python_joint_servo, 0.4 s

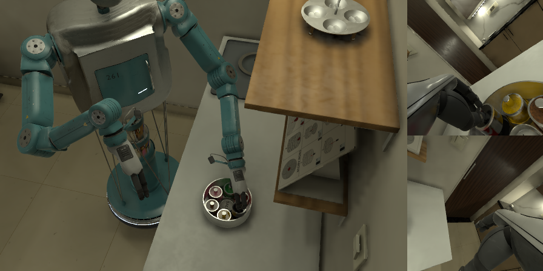R joints 69 23 -48 101 37 -102 49, 547 -125 392, 0 0 -100, 100 0 0, 96, tips 15 -12 123, 21 106 124, 4 106 125. L joints 40 25 -51 62 20 -20 29, 625 193 85, 33 -9 -94, -90 26 -34, 8, tips 15 -35 124, 21 -58 125, 4 -57 126. Torso joints 401. Base. Camera 1162 -214 1319, -56 28 -78, 47 88 -2
right.servo_j([1.209, 0.404, -0.836, 1.756, 0.645, -1.785, 0.863])
right.gripper.move(0.096)
right.move_thumb(0.015, -0.012, 0.123)
right.move_index(0.021, 0.106, 0.124)
right.move_middle(0.004, 0.106, 0.125)
left.servo_j([0.696, 0.440, -0.896, 1.075, 0.345, -0.350, 0.501])
left.gripper.move(0.008)
left.move_thumb(0.015, -0.035, 0.124)
left.move_index(0.021, -0.058, 0.125)
left.move_middle(0.004, -0.057, 0.126)
torso.move(0.401)
base.move(0.000, 0.000, 0.000)

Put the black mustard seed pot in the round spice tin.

left.servo_j([0.698, 0.381, -0.910, 0.923, 0.339, -0.242, 0.483])
left.gripper.move(0.000)
left.move_thumb(0.016, -0.048, 0.120)
left.move_index(0.020, -0.049, 0.122)
left.move_middle(0.004, -0.053, 0.124)
